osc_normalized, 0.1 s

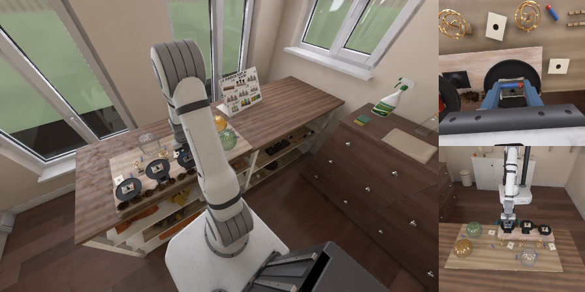R 496 -87 132, 0 0 -100, -14 -99 0, 43. Base. Head -40 49. Camera -17 100 791, 50 -42 -76, -64 -77 0

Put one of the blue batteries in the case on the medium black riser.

[0.003, -0.003, 0.001, 0.000, 0.000, 0.000, -0.06, 0.000, 0.000, 0.000, 0.000, 0.000]
